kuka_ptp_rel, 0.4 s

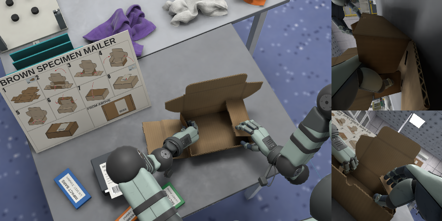R joints 105 4 32 133 57 99 38, 432 -53 89, 52 41 -74, 79 9 61, 40, tips 15 19 104, 18 73 106, 3 68 105, -10 69 102. L joints 106 20 7 104 -48 18 -131, 526 99 28, 70 -12 -70, 2 99 -15, 0, tips 7 -34 103, 19 -44 105, 3 -44 104, -10 -44 101. Torso joints 696. Base. Camera 78 273 1287, 39 -9 -92, -27 -96 -2

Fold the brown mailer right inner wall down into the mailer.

R: PTP_REL {A1 0.04, A2 -0.05, A3 -0.03, A4 -0.01, A5 0.03, A6 -0.05, A7 0.10}
R: GRIP(62.6)
R: SET_thumb({thumb_x -1.4, thumb_y -7.6, thumb_z -1.6})
R: SET_index({index_x 0.0, index_y -4.1, index_z -0.4})
L: PTP_REL {A1 0.01, A2 -0.01, A3 0.01, A4 -0.03, A5 0.04, A6 -0.03, A7 0.05}
